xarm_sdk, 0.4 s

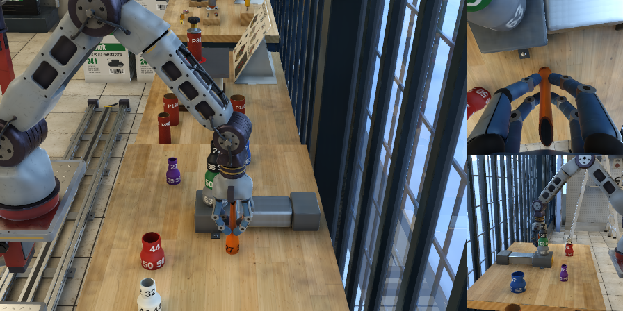R 834 -111 81, 1 0 -100, 100 -8 1, 10, tips 19 -13 147, 18 13 146, -18 10 147, -18 -9 147. Camera 831 -1172 896, 0 86 -50, 100 1 1
arm.set_servo_cartesian([833.9, -111.2, 81.5, 179.4, -0.1, 85.3])
arm.set_gripper_position(67)
arm.move_thumb(18.7, -13.1, 146.9)
arm.move_index(18.4, 12.8, 146.3)
arm.move_middle(-18.4, 9.9, 147.3)
arm.move_ring(-18.4, -8.9, 147.3)

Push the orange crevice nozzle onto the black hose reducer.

arm.set_servo_cartesian([833.8, -111.0, 94.7, 179.4, -0.1, 85.3])
arm.set_gripper_position(0)
arm.move_thumb(18.7, -2.1, 142.9)
arm.move_index(18.4, -1.2, 141.3)
arm.move_middle(-18.4, -1.1, 141.3)
arm.move_ring(-18.4, 2.1, 141.4)
